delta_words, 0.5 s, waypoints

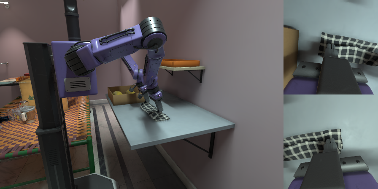R 112 332 879, 34 93 12, 35 0 -94, 2. L 39 332 1069, 33 94 12, 36 0 -93, 2. Base. Camera 1191, 0 26 97, 100 1 0

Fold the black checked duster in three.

R right 29 down 26 away 13 tipnear 4 tipleft 12 close 2 L right 31 down 27 away 12 tipnear 5 tipleft 12 close 2 B500500500
